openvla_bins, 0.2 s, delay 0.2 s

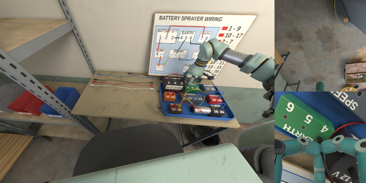R 356 -60 635, 0 64 77, -100 -1 0, 2, tips 0 -8 131, 8 4 132, -9 4 132. L -411 92 189, 0 64 77, 98 -13 11, 142, tips 0 82 147, 71 -41 147, -71 -41 147. Base. Head -10 50. Camera 530, 0 -64 -77

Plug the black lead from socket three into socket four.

128 128 128 128 128 128 0 128 128 128 128 128 128 128 128 128 128 128 128 128 128 128 255 128 128 128 128 128 128 128 128 128 128 128 128 128 128
